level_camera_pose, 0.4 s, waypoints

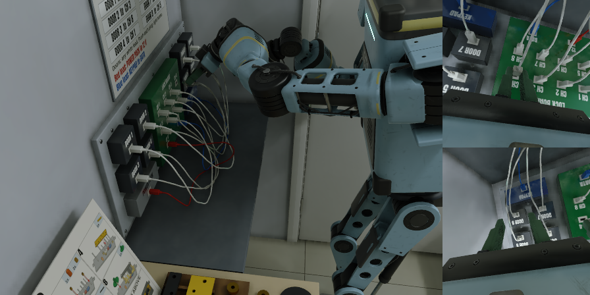R 29 609 1285, -79 54 29, -35 0 -94, 45. L -123 571 1146, -70 70 13, -18 1 -98, 15. Base. Camera 1630, -3 59 81, 100 5 0
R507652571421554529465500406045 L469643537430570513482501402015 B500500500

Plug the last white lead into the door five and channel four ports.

L466644537430570513482501402000
